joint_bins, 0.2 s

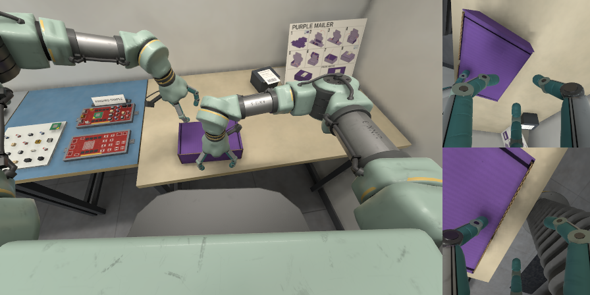R joints 79 13 -97 110 -135 101 63, 390 10 90, 0 1 -100, -100 -7 0, 105, tips 0 -61 147, 52 30 146, -52 30 146. L joints 105 30 -119 95 -96 62 107, 558 117 176, 14 -22 -97, 46 88 -13, 65, tips 0 40 147, 36 -21 147, -34 -20 147. Torso joints 449. Base. Head -2 57. Camera 96 0 630, 53 -2 -84, -3 -100 0

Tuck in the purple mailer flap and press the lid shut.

128 128 128 128 128 128 128 186 128 129 128 128 128 128 128 128 128 128 129 128 129 128 128 129 115 128 128 128 128 128 128 128 128 128 128 128 128 128 128 128
